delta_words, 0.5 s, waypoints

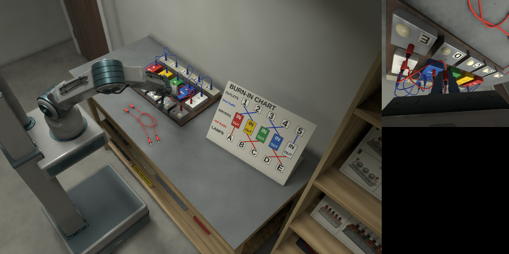R -119 1059 1143, 6 80 59, -99 0 11, 11. Base. Camera 1164, -1 75 66, 100 1 0

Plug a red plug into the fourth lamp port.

R left 3 down 16 away 1 tipaway 0 close 11 B500500500
